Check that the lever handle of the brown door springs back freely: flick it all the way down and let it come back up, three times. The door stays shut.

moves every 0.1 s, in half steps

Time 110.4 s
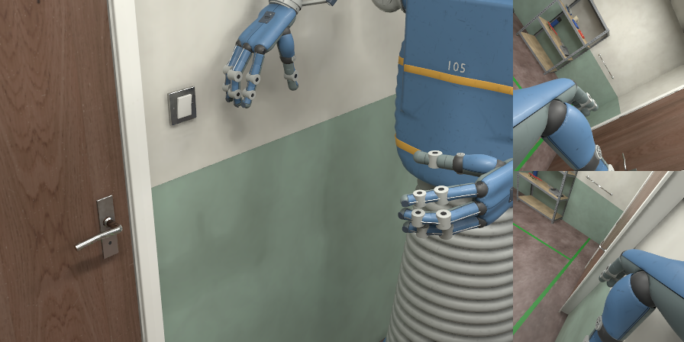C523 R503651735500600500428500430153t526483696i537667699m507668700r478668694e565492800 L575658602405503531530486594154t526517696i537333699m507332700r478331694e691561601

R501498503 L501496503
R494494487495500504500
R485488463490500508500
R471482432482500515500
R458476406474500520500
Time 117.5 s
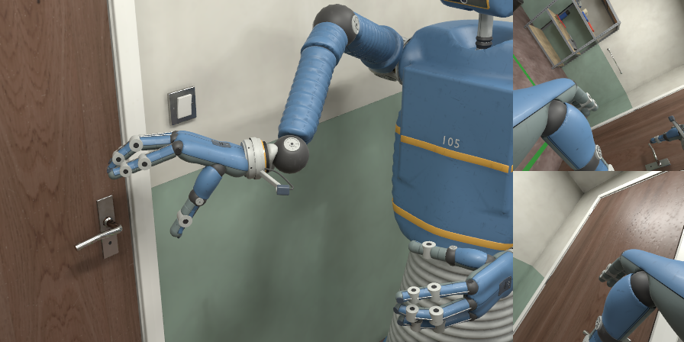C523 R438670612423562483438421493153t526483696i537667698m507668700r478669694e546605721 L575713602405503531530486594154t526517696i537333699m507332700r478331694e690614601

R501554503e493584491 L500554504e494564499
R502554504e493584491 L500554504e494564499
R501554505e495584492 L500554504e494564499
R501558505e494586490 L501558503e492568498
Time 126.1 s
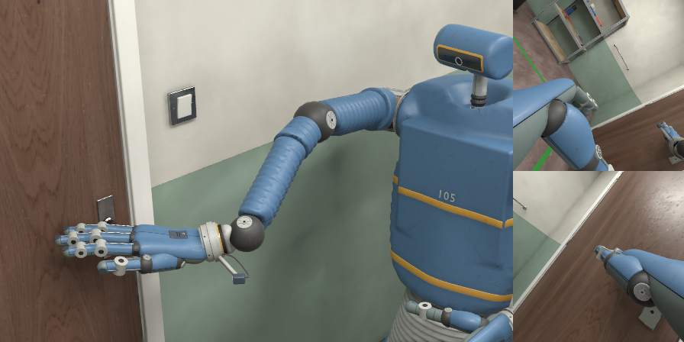C523 R417727615433574495427434482045t592665619i547729654m508745663r470734652e532666722 L575750602405503531530486594154t526517696i537333699m507332700r478331694e691653601

R570560583556500436500
R576556587554500436500r498497504
R566544574539502449500
R548538552r496496505 L501496503
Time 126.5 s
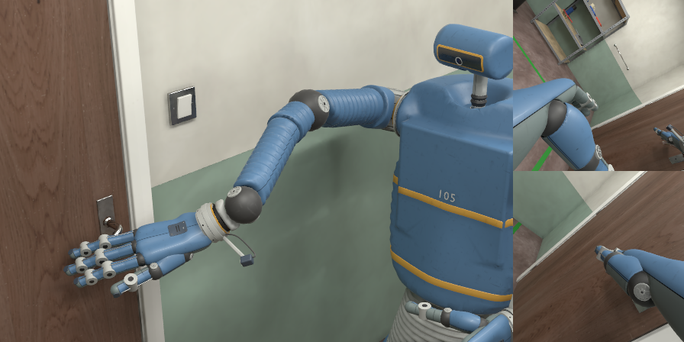C523 R429734627459589521412468464045t592665619i547729654m508745663r471737647e529660726 L575751602405503531530486594154t526517696i537333699m507332700r478331694e691654601

R529532533r496495507
R516532524495508492500r496492511
R509532519r496489516
Rr496486519
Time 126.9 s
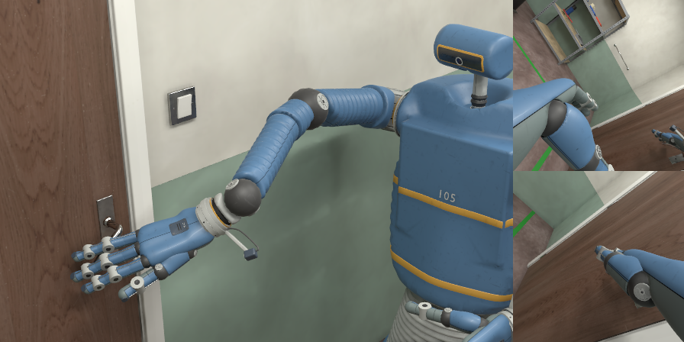C523 R431734630463589527412476460045t592665619i547729654m508745663r470743639e528660727 L575751602405503531530486594154t526517696i537333699m507332700r478331694e691653601

R507532516r496484522
R507532516487512495500r496483523
Rr496482523
Rr497478526
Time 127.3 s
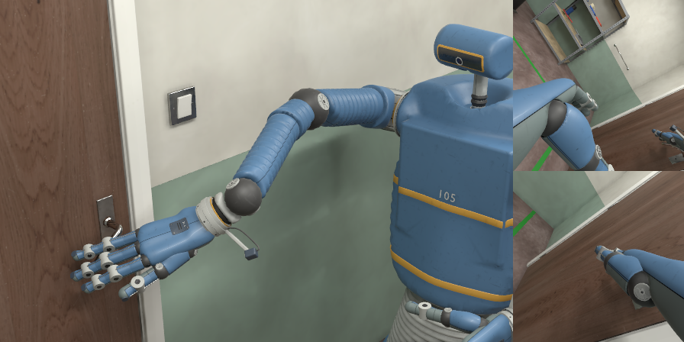C523 R431733630462588528412476459045t592665619i547729654m508745663r469742642e529660726 L575750602405503531530486594154t526517696i537333699m507332700r478331694e691653601

R504536514481514496500r498475529
R481522489465512512500r498477526e502518492
R451504462445512535500r498478524
R425484437428512551500r498476524
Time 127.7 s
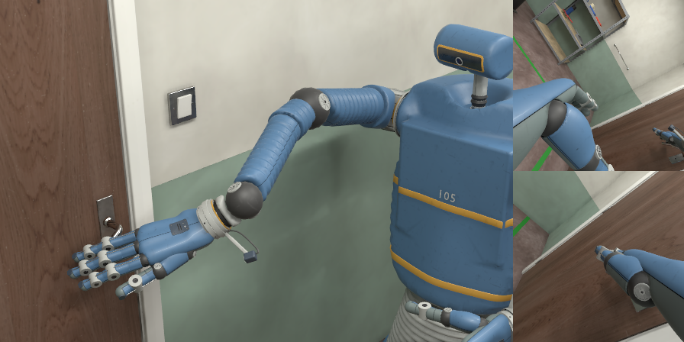C523 R428733626456587521414466462045t592665619i547729654m508745663r470729658e530659726 L575750602405503531530486594154t526517696i537333699m507332700r478331694e691653601

R421452430421508560500r497482517
R425422430420506562500r497485513 L499496502
R451412437427502557500r497493506
R501414454446498540500r499499501
